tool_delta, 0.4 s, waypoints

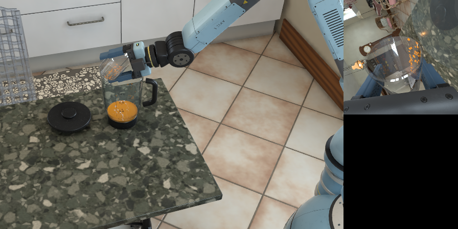R -136 959 1229, -95 30 -8, 31 93 -18, 70. Camera 1971, 4 68 73, 100 -6 0

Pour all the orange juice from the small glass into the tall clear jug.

R470511495497496444491
